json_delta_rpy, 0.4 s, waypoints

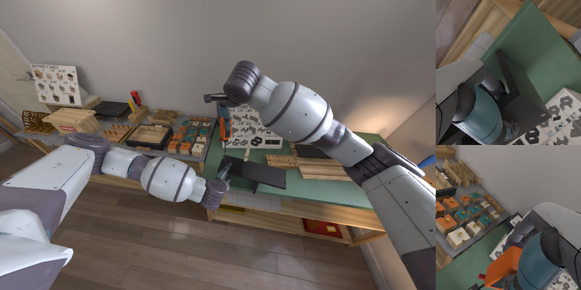R 644 76 374, 2 0 -100, 94 34 2, 35, tips 10 30 152, 29 83 154, 6 88 155. L 594 30 125, 96 -29 0, 0 0 100, 10, tips 22 -40 153, 30 -71 154, 6 -71 154. Base. Camera 130 14 755, 70 12 -71, 17 -99 0

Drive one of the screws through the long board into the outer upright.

{"right": {"position": {"x": -0.3, "y": -0.2, "z": 0.4}, "grip": 0.17, "thumb": {"thumb_x": 6.7, "thumb_y": 39.5, "thumb_z": -13.5}, "index": {"index_x": -0.1, "index_y": -23.2, "index_z": -8.1}, "middle": {"middle_x": 0.5, "middle_y": -17.2, "middle_z": -5.5}}, "left": {"position": {"x": 8.1, "y": -2.4, "z": -1.3}, "rotation": {"roll": -0.2, "pitch": 0.1, "yaw": 6.2}, "grip": 0.00, "thumb": {"thumb_x": 4.3, "thumb_y": -39.3, "thumb_z": -16.9}, "index": {"index_x": -1.6, "index_y": 26.6, "index_z": -12.1}, "middle": {"middle_x": 1.1, "middle_y": 13.6, "middle_z": -6.5}}}
